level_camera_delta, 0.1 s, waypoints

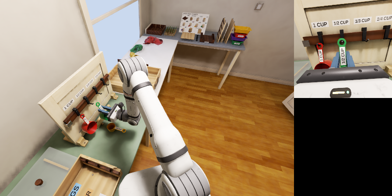R -289 645 522, -95 -2 31, 31 0 95, 19. Base. Camera 838, 0 72 69, 100 0 0

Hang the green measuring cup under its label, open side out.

R494500500500499501494 B500500500
